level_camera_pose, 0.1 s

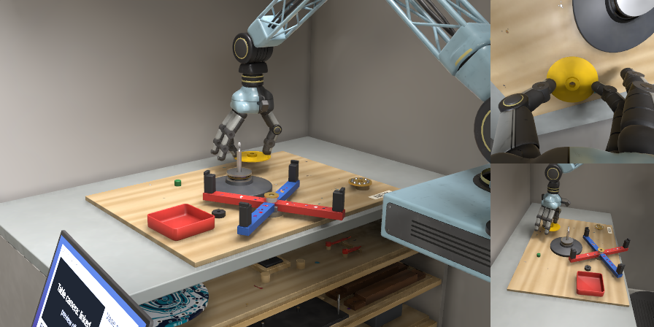R 20 483 1716, 0 100 -2, -96 -1 -28, 67, tips 0 -43 176, 30 95 177, 0 47 178, -30 99 175. Camera 559, 0 29 96, 100 0 0
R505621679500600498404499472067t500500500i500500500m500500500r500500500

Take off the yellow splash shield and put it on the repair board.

R506629682500600499404499472052t500517496m500473494r500497502
